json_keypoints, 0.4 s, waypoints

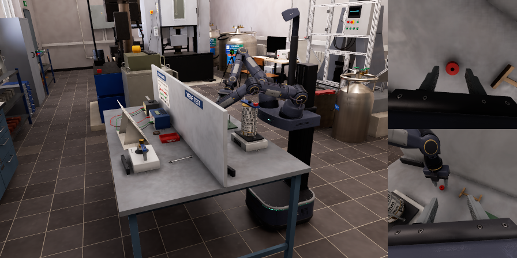R 470 -158 249, 67 47 -57, 57 -82 0, 59. L 610 26 40, 0 0 -100, 39 -92 0, 53. Base. Camera 1308 1755 848, -29 -89 -36, -95 32 -4
{"right": {"points": [389.7, -214.7, 317.5, 447.4, -125.4, 249.3, 493.1, -190.5, 249.0]}, "left": {"points": [610.3, 25.5, 160.3, 624.6, -7.9, 40.3, 596.3, 59.3, 40.4]}, "base": [0.0, 0.0, 0.000]}

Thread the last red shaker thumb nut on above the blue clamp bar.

{"right": {"points": [389.3, -213.4, 318.3, 447.1, -124.8, 249.1, 492.8, -189.9, 249.6]}, "left": {"points": [609.7, 25.7, 136.3, 624.4, -8.0, 16.4, 596.5, 59.4, 16.3]}, "base": [0.5, 0.3, 0.000]}
